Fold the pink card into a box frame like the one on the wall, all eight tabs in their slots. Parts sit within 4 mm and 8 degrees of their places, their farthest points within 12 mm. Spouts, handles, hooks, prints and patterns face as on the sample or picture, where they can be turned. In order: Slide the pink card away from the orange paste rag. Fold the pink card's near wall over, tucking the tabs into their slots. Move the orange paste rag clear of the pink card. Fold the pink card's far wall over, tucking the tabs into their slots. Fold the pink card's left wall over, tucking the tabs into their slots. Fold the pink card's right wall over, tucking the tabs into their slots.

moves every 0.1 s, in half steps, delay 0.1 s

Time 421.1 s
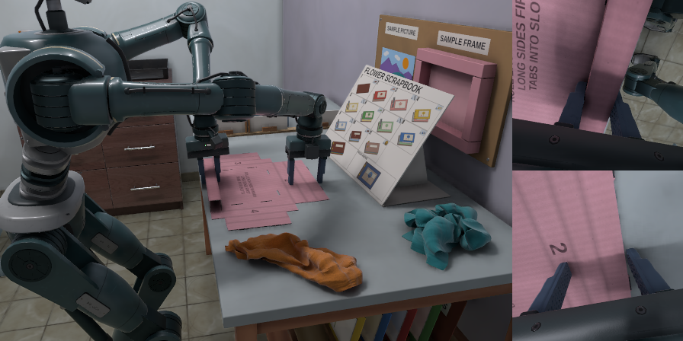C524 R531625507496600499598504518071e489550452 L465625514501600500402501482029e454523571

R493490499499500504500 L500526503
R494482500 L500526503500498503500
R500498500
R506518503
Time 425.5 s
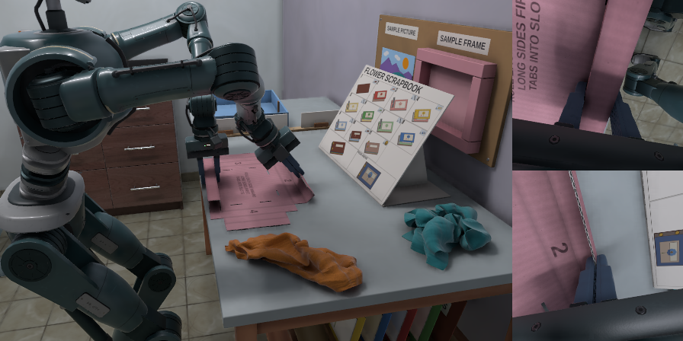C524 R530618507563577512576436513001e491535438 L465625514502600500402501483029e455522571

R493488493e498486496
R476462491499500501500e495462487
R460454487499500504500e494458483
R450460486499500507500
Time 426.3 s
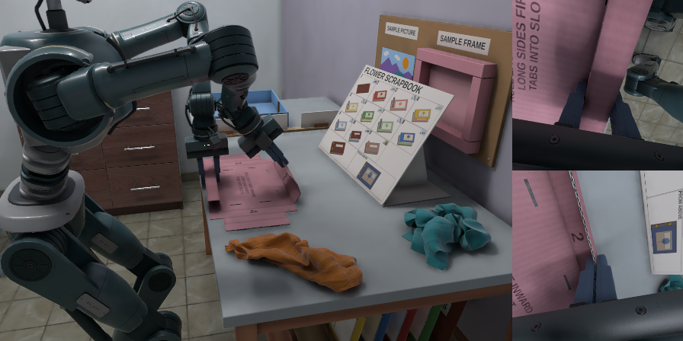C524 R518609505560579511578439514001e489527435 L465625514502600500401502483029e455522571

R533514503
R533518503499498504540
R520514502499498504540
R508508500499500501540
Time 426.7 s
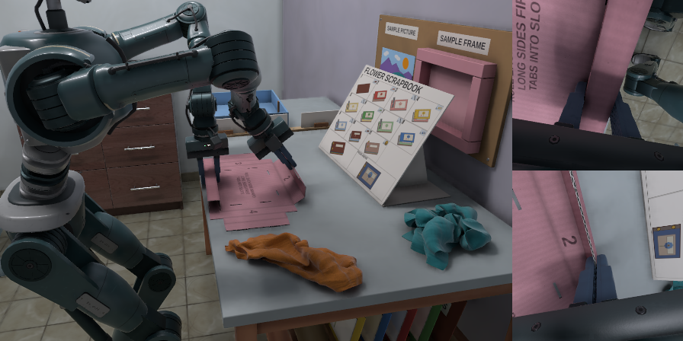C524 R524611506557581510580442514006e490529435 L465625514502600500401502483029e455522571

R503502500500500500532
R501502501
hold
hold
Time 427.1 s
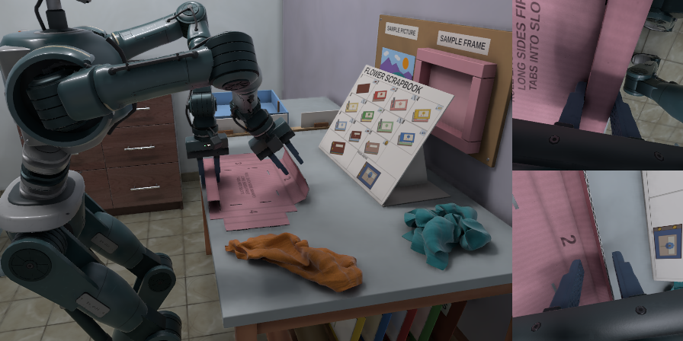C524 R524611506557581510580442514041e490530435 L465625514502600500401502483029e455522571

hold
R503506500499500504528
R503522500494500533500
R503538500490500560500
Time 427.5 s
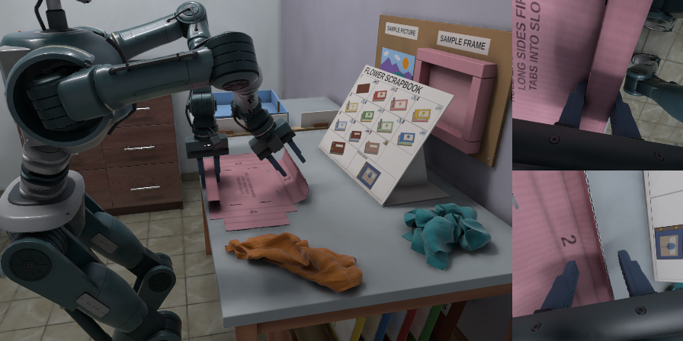C524 R524612506554584509582445515055e490530436 L465625514502600500401502483029e455522571

R499540501490500565500
R490538502492500558500
R483530500493498551500
R480522498491498550500
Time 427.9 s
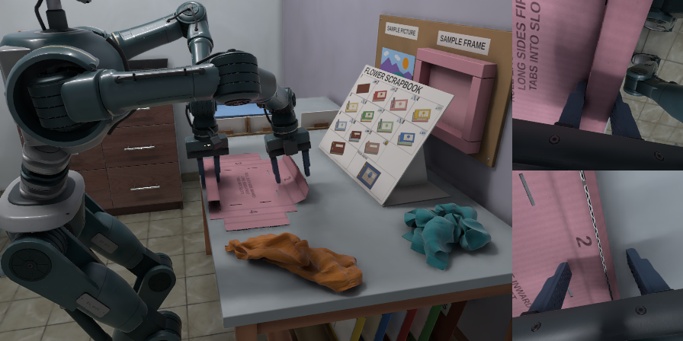C524 R523621506511599502598489517070e491538439 L465625514502600500401502483029e455522571

R479508496491500547500
R474496498493500543500
R473486496495500534500
R469480495495500528500
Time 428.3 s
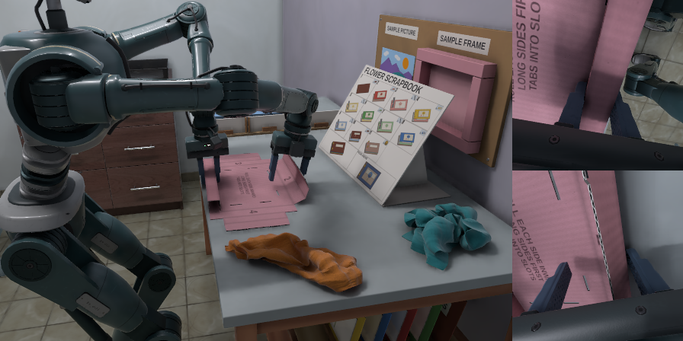C524 R517621505477597496596523517070e490546447 L465625514502600500401502483029e455522571

R470478494496500516500
R466482492
R467490494499498504500
R474498495499500507494
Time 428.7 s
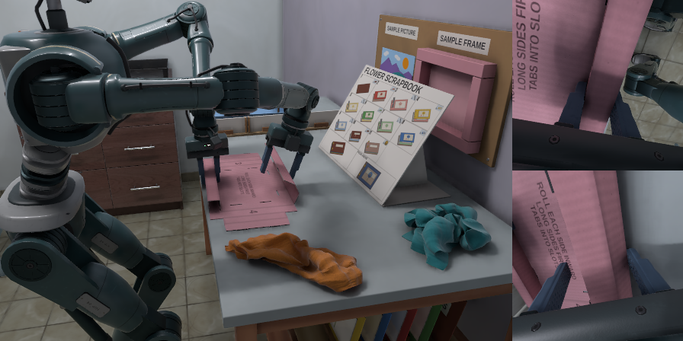C524 R512616504469595495593532517071e490545446 L465625514502600500401502483029e455522571

R483504495497500509500
R490506496497500509500
R496506499497500506500
hold
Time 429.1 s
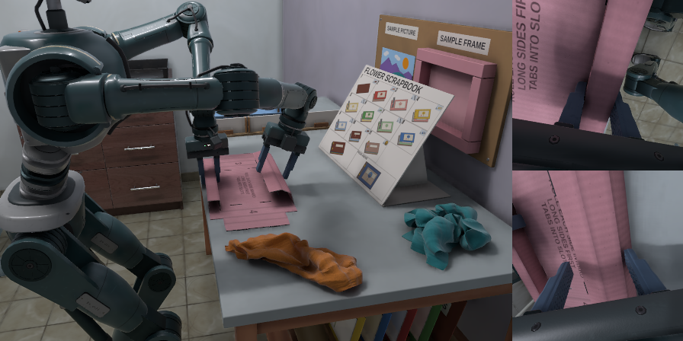C524 R509615503464593494592536517066e491545445 L465625514502600500401502483029e455522571

hold
hold
hold
R497508497499500501483
hold
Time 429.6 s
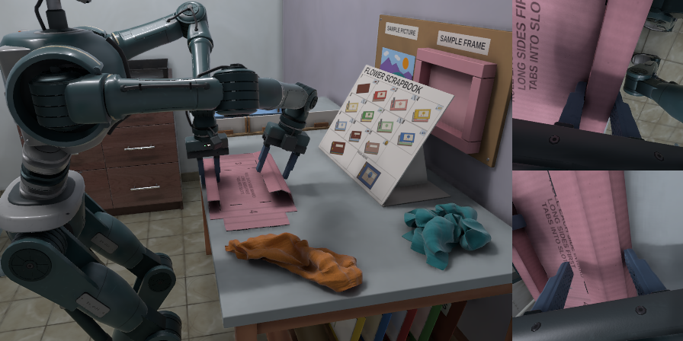C524 R509615503464593494592536517066e491545445 L465625514502600500401502483029e455522571

hold
hold
R503504500499500499500
R513508501500500494500
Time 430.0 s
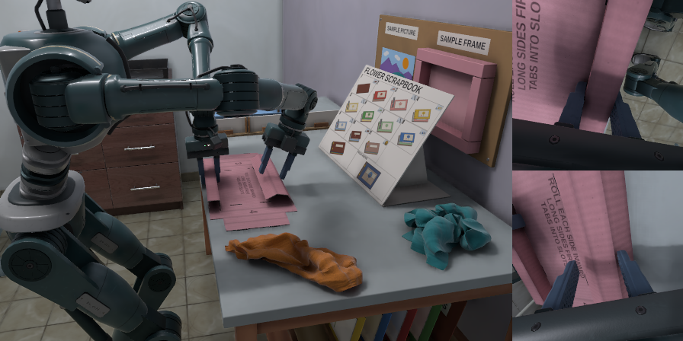C524 R509616503464593494592536517049e491546445 L465625514502600500401502483029e455522571

R523512502500500494500
R528520502
R526524502500500497500
R523522502503500489500
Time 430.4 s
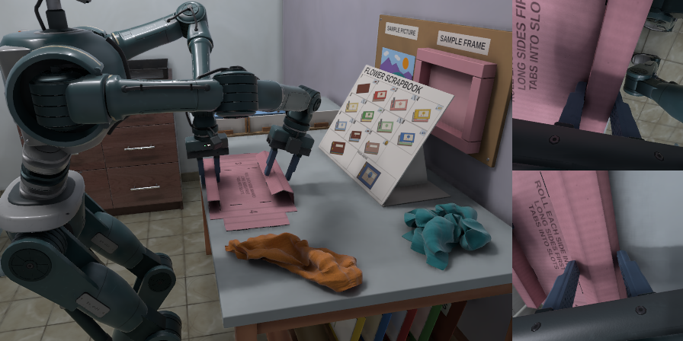C524 R513618504467594494593534517049e490547447 L465625514502600500401502483029e455522571

R517516502502500486500
R510510501
R506504500500500497500
hold
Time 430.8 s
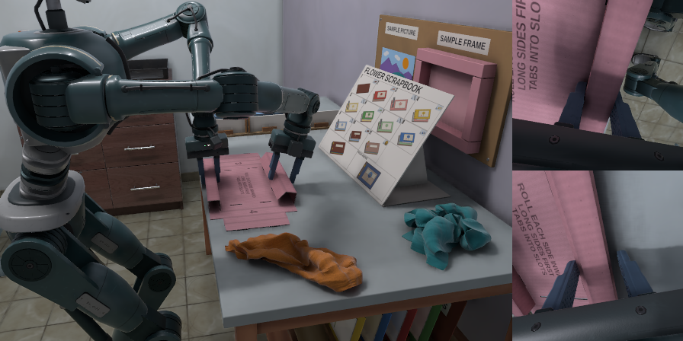C524 R515620504473596495595528517049e490547447 L465625514502600500401502483029e455522571

R503504500500500500477
R503504500
hold
hold
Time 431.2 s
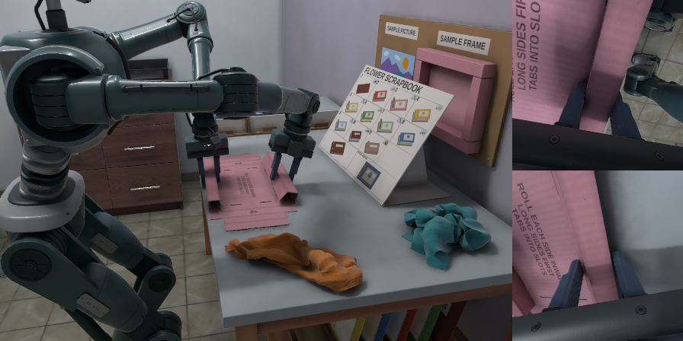C524 R515620504473596495595528517035e490547447 L465625514502600500401502483029e455522571

hold
hold
R499504499500500492500
R496504499502500480500
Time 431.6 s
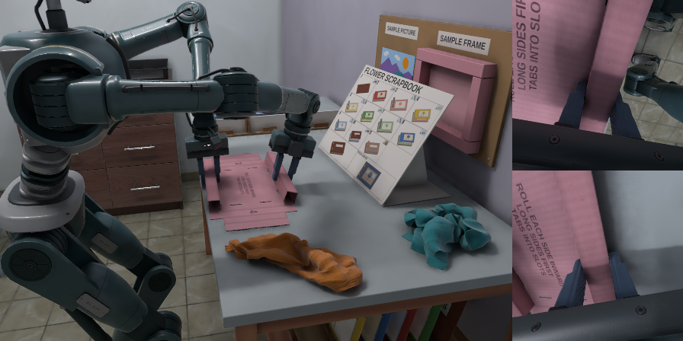C524 R515621504474596496595527517029e490547447 L465625514502600500401502483029e455522571

R491508497504500473500e503466465
R490514496505500472500
R490522496505500474500
R490532496504498482500
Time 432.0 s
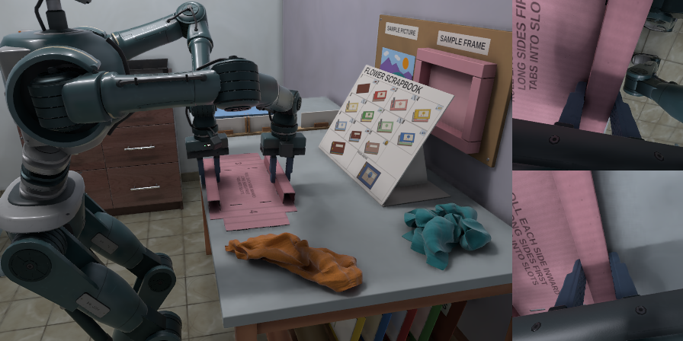C524 R514621504496600500598504517029e491541440 L465625514502600500401502483029e455522571

R494536497
R501540499495498511500
R504538498495498517500
hold
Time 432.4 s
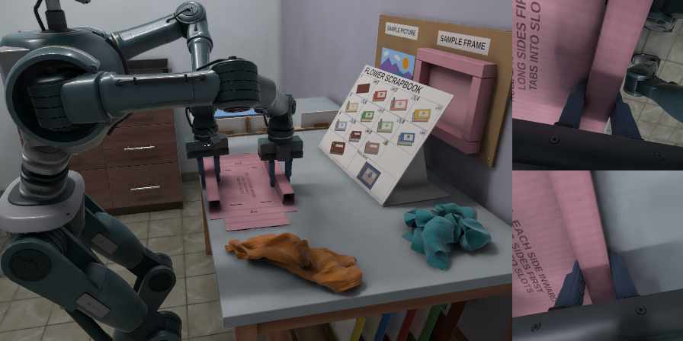C524 R514624504498600500599502517030e491541439 L465625514502600500402502483029e455523571

hold
hold
R503510500499500501510 L499510501500498506510
R501498499499500501540 L499496501500498506540
R500482500 L499480501
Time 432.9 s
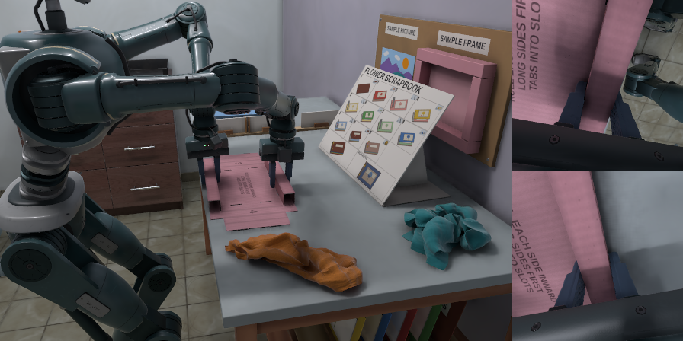C524 R515625504496600499598504517031e491542440 L465625514501600500402501483029e454523571

R500466500 L500464500
R499456501 L499454499500498500500
R500454497500494500500 L500454503500504500500
R502470486500474500500 L498470523499524499500
